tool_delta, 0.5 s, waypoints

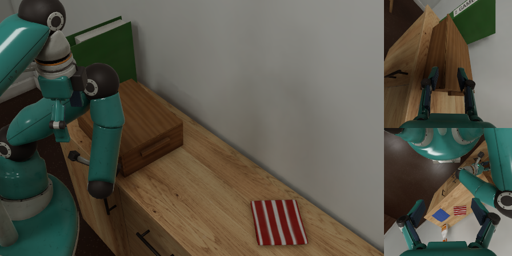R -240 532 594, 0 100 0, 3 0 100, 96. L -268 913 889, -13 36 92, 46 -80 38, 43. Camera 1059, 1 68 74, 100 -1 0

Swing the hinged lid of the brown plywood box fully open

R500500500 L486501532
